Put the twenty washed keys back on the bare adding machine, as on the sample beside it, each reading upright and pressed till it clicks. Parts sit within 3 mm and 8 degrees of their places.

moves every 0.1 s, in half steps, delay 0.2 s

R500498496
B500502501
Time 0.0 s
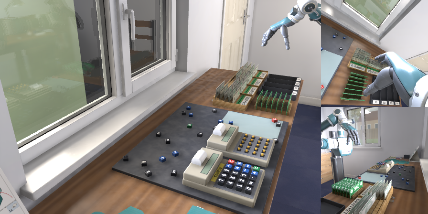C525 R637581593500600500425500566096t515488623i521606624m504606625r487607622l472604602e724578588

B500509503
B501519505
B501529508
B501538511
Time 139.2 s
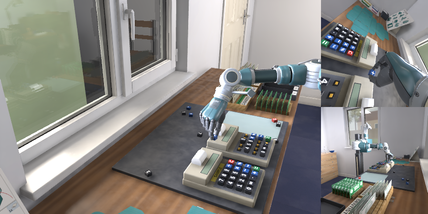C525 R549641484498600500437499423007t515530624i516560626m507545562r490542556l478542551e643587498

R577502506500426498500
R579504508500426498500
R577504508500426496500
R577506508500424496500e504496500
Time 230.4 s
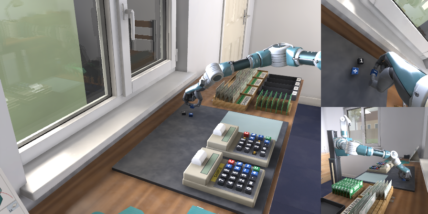C525 R538657584499600500415500552007t518530608i519560609m507544567r490540559l479541554e640590582

R566478395500498498500
R566480395
R564482395500498498500m500501499r500501499l500501499
R564484393e498492500
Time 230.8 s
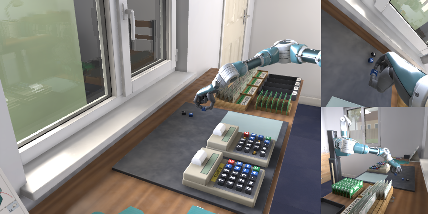C525 R551652564499600500414499551007t518530607i519560609m507544564r490541557l478541552e647587586

R566486393500498500500
R566484393500498500500r499501499
R566486393
R564488393500498498500
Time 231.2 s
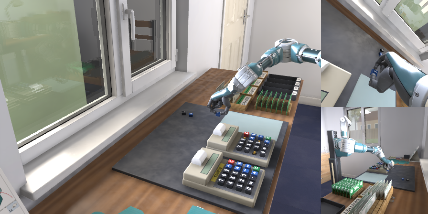C525 R564649543499600500414499550007t518530607i519560609m507545563r490542556l478542551e648586586

R564490393e454502474
R566490393500498498500e445498466
R566492395500498498500
R566496397
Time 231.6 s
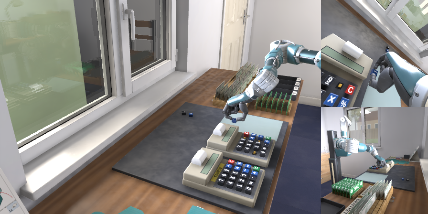C525 R578646521499600500413499549007t518530607i519560609m507545563r489542556l478542551e641587582

R559502405500498498500
R552508416
R539514437500498500500e456518455
R527520458500498500500e471514466
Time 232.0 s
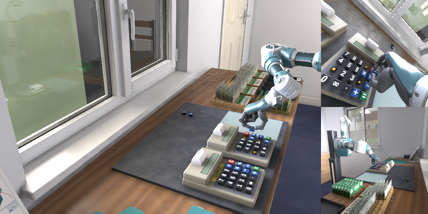C525 R591646499500600500412500548007t518530607i519560609m507545563r489542556l478542551e624590569

R514520477
R507516489
hold
R502502498
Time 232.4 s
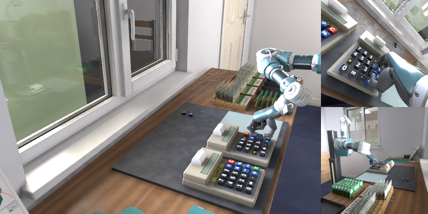C525 R595650493500600500412500547007t518530607i519560609m507545563r489542556l478542551e620593563

hold
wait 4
R500500500496502502500
R498502502492506503500
R498504502494506502500
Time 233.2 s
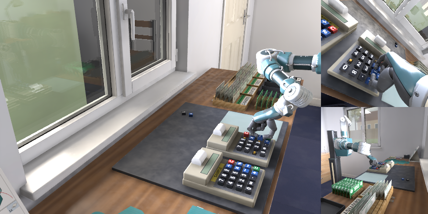C525 R595651493499600499412500548007t518530607i519560609m507545563r489542556l478542551e620593564

R500508500
R502510498500500502500
R502510498
R502508498
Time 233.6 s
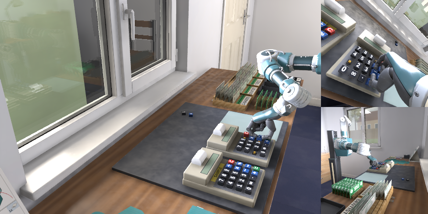C525 R595652494498600497413500550007t518530607i519560609m507545563r489542556l478542551e621594565

hold
R500502498
hold
hold
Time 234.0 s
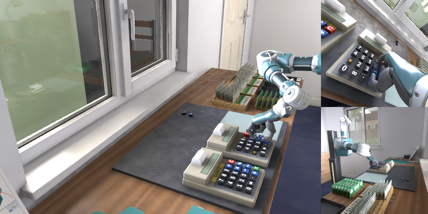C525 R595653494498600496413500550007t518530607i519560609m507545563r489542556l478542551e621596565

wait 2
R502494498
R502490498
R502488498
R502490498
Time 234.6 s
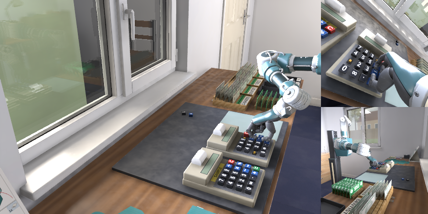C525 R595653494498600496413500550007t518530607i519560609m507545563r489542556l478542551e621596565

R502492498
hold
R502498498
hold
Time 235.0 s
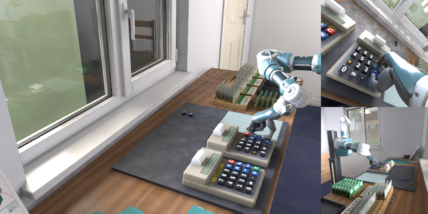C525 R594651494498600496413500550007t518530607i519561609m507545563r489542556l478542551e621595565

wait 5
R502502498496502500500
R502506498494504502500
R502508500
R502510500498502502500
R502508498
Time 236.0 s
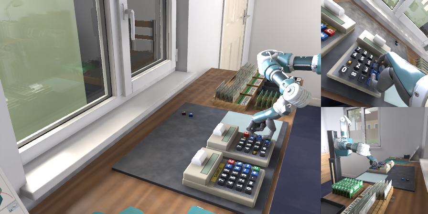C525 R594651494497600494414500551007t518530607i519561609m507545563r489542556l478542551e622595566

hold
R502502498
hold
hold
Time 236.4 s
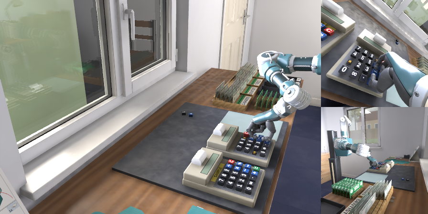C525 R595653494496600493414500552007t518530607i519561609m507545563r489542556l478542551e622597566

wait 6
R500500500t500503498i501495497
Rt499500500i500499500
Rt500499500i500501500
Rt500498500i500502500
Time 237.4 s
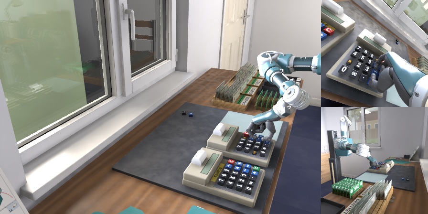C525 R594653494496600493414500552007t518530607i519560609m507545563r489542556l478542551e623597566

Rt500497500i500503500
Rt500493501i499508499m500499505r500498503l500500502
Rt499495499i498508498m500499506r500498506l500499504
Rt499498499m500500506r500499505l501497504
